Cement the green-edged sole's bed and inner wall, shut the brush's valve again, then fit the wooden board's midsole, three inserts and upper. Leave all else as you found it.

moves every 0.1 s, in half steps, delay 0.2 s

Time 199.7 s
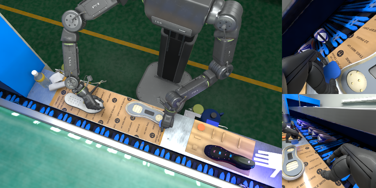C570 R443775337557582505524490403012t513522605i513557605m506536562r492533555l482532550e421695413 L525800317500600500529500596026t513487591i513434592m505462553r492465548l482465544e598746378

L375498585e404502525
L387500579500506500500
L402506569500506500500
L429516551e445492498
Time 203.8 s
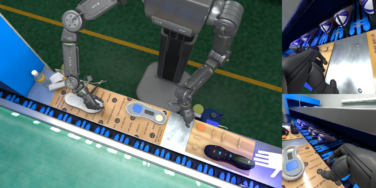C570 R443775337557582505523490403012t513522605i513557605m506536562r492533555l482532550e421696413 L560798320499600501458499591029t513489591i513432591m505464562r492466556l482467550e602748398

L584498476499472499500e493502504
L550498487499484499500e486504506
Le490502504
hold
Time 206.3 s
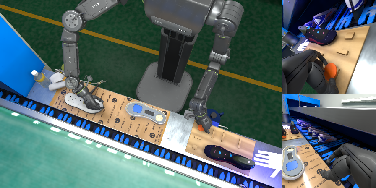C570 R443775337557582505523490403012t513522605i513557605m506536562r492533555l482532550e421696413 L583810313500600500436500576023t513485590i514437591m505463558r492466552l483467547e601748398

Le584462422
Le577456415
L503502503e567452411
Le557450410
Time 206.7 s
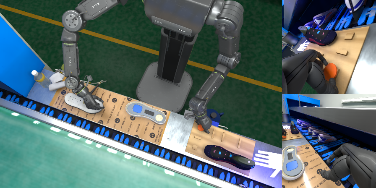C570 R443775337557582505523490403012t513522605i513557605m506536562r492533555l482532550e421696413 L583810313500600499436501576023t513485591i513437591m505463555r492466550l483467546e613744389

Le545448410
Lt501496499m500499500r499499499l500499499e533446411
L504498501e524448419
L506492503e517460443
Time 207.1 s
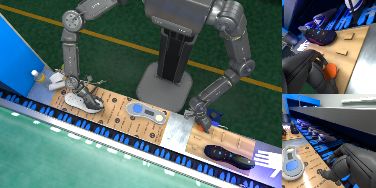C570 R443775337557582505523490403012t513522605i513557605m506536562r492533555l482532550e421696413 L583810313500600499436501577023t513485591i513436591m505463555r492466550l483467545e623736374

L503482500e514470460
L499470501e514456446
L490462501500502503500t501495499i501506499m500500499r500499499e507424405
L484458504501502501500l500499499e488396371
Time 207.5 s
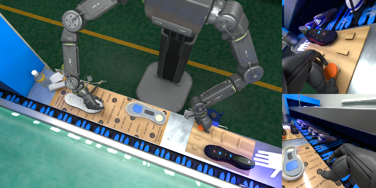C570 R443775337557582505523490403012t513522605i513557605m506536562r492533555l482532550e421696413 L583809313500600500435500576023t514485590i513436591m505463555r491466549l482466545e627729364

L476460510e458388358
L456466515503500497500t500495499m500500498r500499499l500499499e418398364
L422476521503504497500e374420377
L392484525500506497500e342442398
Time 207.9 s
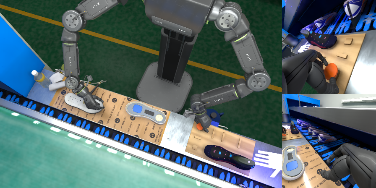C570 R443775337557582505523490403012t513522605i513557605m506536562r492533555l482532550e421695413 L580803314498600499437499577023t514485590i514437592m505463554r492465548l482465544e625715346

L371490527500508497500e323460422
L359492528500510497500e321474450
L351494532500510497500e323486475
L349496535500510500500e333494497
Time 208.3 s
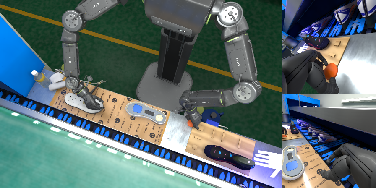C570 R443775337557582505524490403012t513522605i513557605m506536562r492533555l482532550e421695413 L564801318499600500438500579023t514485590i514437592m505463553r492464548l482465543e603705328

L350498536500510500500e347500514
L361500534500510500500e367506525
L381506531500508500500e394514532
L415516522501506501500
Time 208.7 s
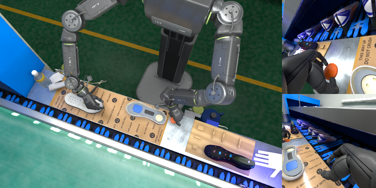C570 R443775337557582505523490403012t513522605i513557605m506536562r492533555l482532550e421695413 L540800323500600500443500582023t514485590i514437592m505463553r492464548l482465543e576703326

L452530514
L480532506
hold
hold
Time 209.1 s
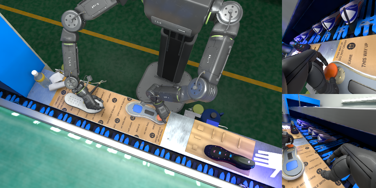C570 R443775338557582505523490403012t513522605i513557605m506536562r492533555l482532550e421695413 L523803327501600500446500584023t514485590i514437592m505463553r492464548l482465543e561706331

hold
L501500501
hold
L501500501t499495499i501506498r500499499l500500499
L503504503
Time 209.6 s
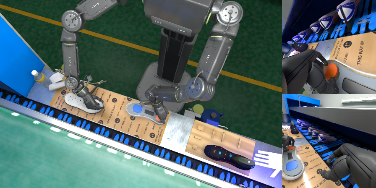C570 R443775337557582505523490403012t513522605i513557605m506536562r492533555l482532550e421695413 L522805327500600500446500584023t514485590i514437592m505463553r492464548l482465543e560709333

L504510504
L504514504
L503514503
hold
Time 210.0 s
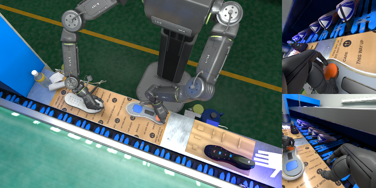C570 R443775337557582505523490403012t513522605i513557605m506536562r492533555l482532550e421695413 L522807327500600500446500584023t514485590i514437592m505463553r492463547l481465542e560709333

Lt500496499i501505498
Lt500499500i500502500
Lt500501500i500499500
Lt500502500
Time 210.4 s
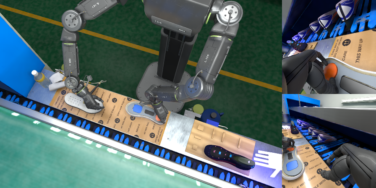C570 R443775338557582505523490403012t513522605i513557605m506536562r492533555l482532550e421695413 L522808327500600500446500584023t514485590i514437591m505463553r492463547l481465542e560710334

L504504501t499503500i500497500
Lt499503500i500496501
Li500496501
Li500496501
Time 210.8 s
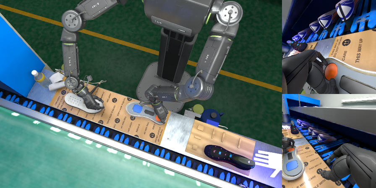C570 R443775338557582505523490403012t513522605i513557605m506536562r492533555l482532550e421695413 L522808327500600500447501584025t513487591i514436591m505463553r492463547l481465542e560710334

L504500499i500496501
L504488499t501501500i500495501
L504472499
L504450499i499497500e501460476
L503436500i500501500m500501504r500502502l500501503e493442473
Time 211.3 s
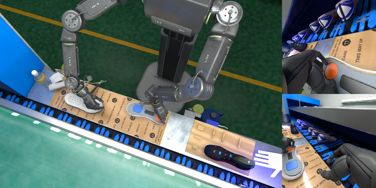C570 R443775337557582505523490403012t513522605i513557605m506536562r492533555l482532550e421695413 L522807327500600500447500584029t513489590i514432592m505463553r492463547l481465542e560710334

L501436501i500502499m500501506r500501503l500501502e487438476
L501448501m500501506r500501504l501502505e490448482
L503468503m500500505r500501503l501501502e493468490
Lm500500504r500502504
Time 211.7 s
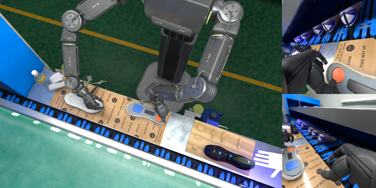C570 R443775337557582505524490403012t513522605i513557605m506536562r492533555l482532550e421695413 L522797327500600500446500584029t513489590i513432592m505464557r492465549l481466545e560702330

L503494500l500500501
Lr500501502
Lr500500502
Ll500500501
Lt500500501i500500502m500500501
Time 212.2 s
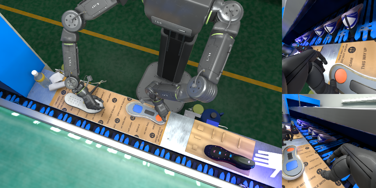C570 R443775337557582505524490403012t513522605i513557605m506536562r492533555l482532550e421695413 L522795327500600500446500584028t513489590i513432591m505464562r492467554l482467548e559698328

Lt501503506i500495508m499499510r500501504l500500502
Lt501510512i501487513m499492527r499498523l502503511
Lt500517511i503483510m498468539r498476543l500493533
Lt501518506i504488504m499450530r498452541l495465540
Lt500511501i502495501m499456514r499452522l493447525
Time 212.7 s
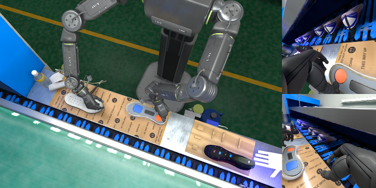C570 R443775337557582505523490403012t513522605i513557605m506536562r492533555l482532550e421695413 L522795327500600500446500584042t515496600i514421603m504461583r491468571l483470556e559698328

Lt498505500i502497500m500476502r500466504l495456505
Lm500492500r500484498l499477494
Ll500491496
Lr500497499
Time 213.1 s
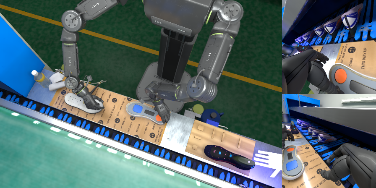C570 R443775337557582505523490403012t513522605i513557605m506536562r492533555l482532550e421695413 L522795327500600500446500584081t513510603i517412604m503412606r490415603l476418589e559698328

L511494494499504501500
L527488485499512501500
L551478469499524501500
L579468452500536503500l500499499
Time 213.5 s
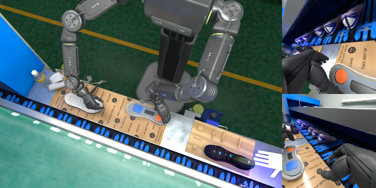C570 R443775337557582505523490403012t513522605i513557605m506536562r492533555l482532550e421695413 L523794327500600500447500585081t512510603i518411604m503411606r490410602l477413586e559698328

L605460438501546504500e626446459
L622456427501552504500e680450468
L633458421500554506500e715468492
L639466418500552506500e735480523
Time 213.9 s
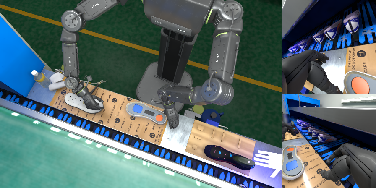C570 R443775337557582505523490403012t513522605i513557605m506536562r492533555l482532550e421695413 L536789318498600500466499594081t512510603i518411604m503411606r490410602l477415587e572691322

L642474416499550504500e723490551
L643482411497546506500e702492573
L646488408496544504500e664486577
L647490407497544503500e620478567
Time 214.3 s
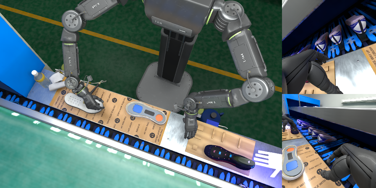C570 R443775337557582505524490403012t513522605i513557605m506536562r492533555l482532550e421695413 L558784304496600502496498600081t512510603i518411604m503411606r490410602l477415587e608686324

L647492410499544504500e585474554
L646492411499542504500e558472538
L639492416499540504500
L626492423499538504500
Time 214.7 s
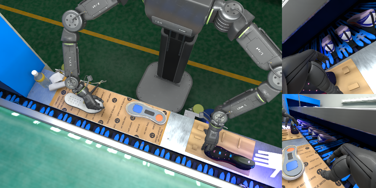C570 R443775337557582505524490403012t513522605i513557605m506536562r492533555l482532550e421695413 L582783289494600503522499598081t512510603i518411604m503411606r490410602l477415587e631683335

L603492437500532503500
L578492454500524503500
L550494470499514501500
L525496486
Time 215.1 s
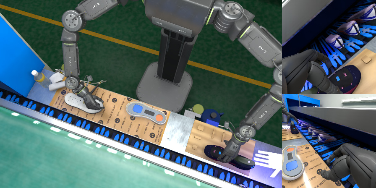C570 R443775337557582505523490403012t513522605i513557605m506536562r492533555l482532550e421696413 L602782276493600504542500591081t512510603i518411604m503411606r490410602l477415587e636681338

hold
hold
L500498503500500500500
hold
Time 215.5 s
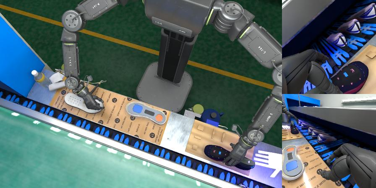C570 R443775337557582505523490403012t513522605i513557605m506536562r492533555l482532550e421696413 L607781273492600504545500589081t512510603i518411604m503411606r490410602l477415587e635682338

hold
L513508496t500493502i500503501m500502500r500503500l500503502
L527520490500502500500t500491501i500508501m500508499r500509500l500505503
L541532485i500512501m500511500r500512500
L548540483t500495500i500505500m500505500r500505500l500504502
L545540486t500496500i500503500m500505500r500504500
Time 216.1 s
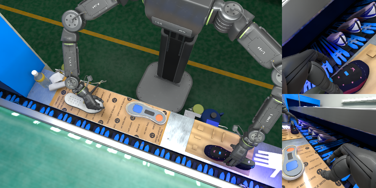C570 R443775337557582505523490403012t513522605i513557605m506536562r492533555l482532550e421696413 L608783272492600504546500589078t512505605i518415605m503414605r490414602l477418589e635683338

L535538490t500496501m500501500
L527534493t500488501i500506501m500503500
L518530496t500496500i500503500m500504500r500504500l500502501
L513520499t500499499i500502499m500505500r500505500l500505501
